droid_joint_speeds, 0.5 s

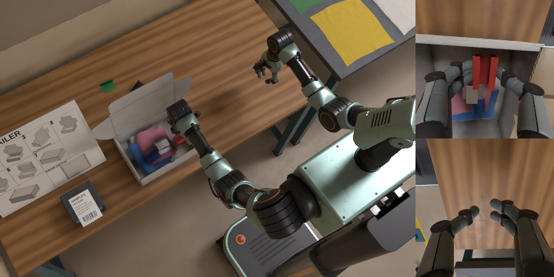R joints 27 -4 75 0 -102 2, 562 -191 932, 0 7 -100, 100 0 0, 17, tips 0 -18 145, 12 17 147, -12 16 147. L joints 24 -3 69 2 -93 1, 545 200 871, -1 -7 -100, -100 0 1, 33, tips 0 25 145, 12 -25 147, -12 -25 147. Torso joints 851. Base. Camera 7 569 2476, 28 -26 -93, -56 -83 6

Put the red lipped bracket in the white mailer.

[0.00, 0.00, 0.00, 0.00, 0.00, 0.00, 0.86, 0.000, 0.000, 0.000, 0.000, 0.000, 0.000, 0.000, 0.000, 0.000, 0.02, 0.01, -0.22, 0.00, 0.21, -0.02, 0.86, 0.000, 0.000, 0.000, 0.000, 0.000, 0.000, 0.000, 0.000, 0.000, 0.000, 0.000, 0.000, 0.000]
